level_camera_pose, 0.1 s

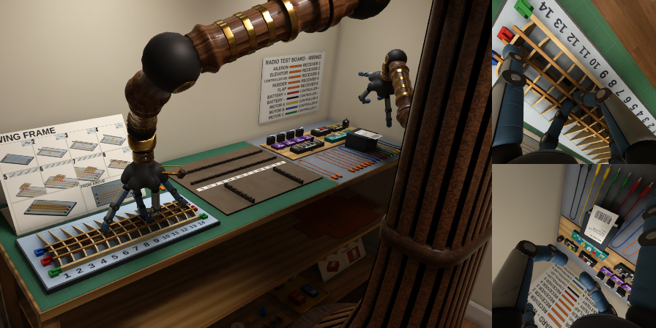R 608 475 1873, -1 77 64, -94 22 -27, 37, tips 0 -29 163, 146 0 157, 0 28 163, -146 0 158. L -262 664 1093, 2 100 -2, 66 -2 -75, 7, tips 0 13 177, 129 0 171, 0 -14 178, -132 -1 168. Base. Camera 1483, 2 40 92, 100 -5 0
R652619718499577564406522473037t500500500i500500500m500500500r500500500 L434666523502600498566498425007t500500500i500500500m500500500r500500500 B500500500

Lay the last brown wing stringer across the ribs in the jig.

L434663523502600498566498425008t500501501i506500495r496500498
